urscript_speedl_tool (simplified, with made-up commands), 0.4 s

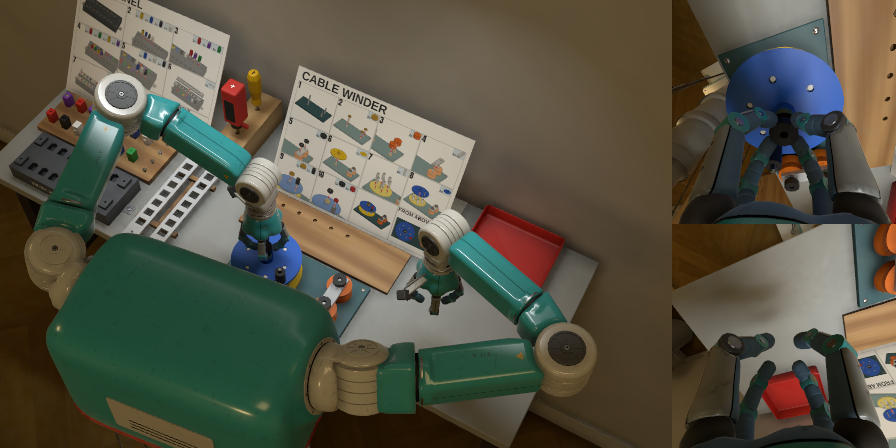R 197 1489 865, 0 100 -1, 8 1 100, 30, tips 0 -22 123, 22 0 123, 0 22 123, -22 0 123. L -134 1555 1027, 0 100 -1, 3 1 100, 24, tips 0 18 122, 18 0 122, 0 -20 122, -20 0 123. Base. Camera 1675, 1 82 57, 100 -1 0

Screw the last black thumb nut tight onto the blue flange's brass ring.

right: speedl(in_tool([0.000, 0.000, 0.000, 0.00, 0.00, 0.00]), a=5)
right: rq_move(194)
right: set_thumb([0.000, 0.000, 0.000])
right: set_index([0.000, 0.000, 0.000])
right: set_middle([0.000, 0.000, 0.000])
right: set_ring([0.000, 0.000, 0.000])
left: speedl(in_tool([0.001, 0.001, 0.001, -0.01, 0.00, 2.24]), a=5)
left: rq_move(237)
left: set_thumb([0.000, -0.009, -0.005])
left: set_index([-0.014, 0.000, -0.006])
left: set_middle([0.000, 0.011, -0.005])
left: set_ring([0.015, 0.000, -0.008])
set_base([0.000, 0.000, 0.000])
